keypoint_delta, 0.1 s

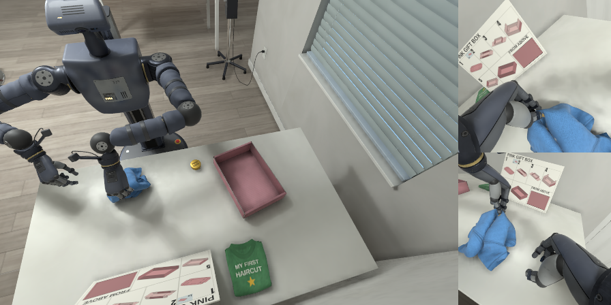R -593 808 364, 41 91 12, 35 -3 -94, 15, tips 14 26 124, 15 68 125, 7 44 74, -10 40 66, -21 39 59. L -384 792 298, -1 100 3, -25 -4 97, 0, tips 15 -37 125, 21 -50 126, 3 -48 125, -12 -47 122, -28 -49 109. Base. Camera 1677, 4 85 53, 100 -5 0

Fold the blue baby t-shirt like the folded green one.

R500500500501499500501499500t500500500i500499500m500500500r500500500l500500500 L505513481499499511498501511t504469486i498518492m501507496r500500500l500500500 B500500500
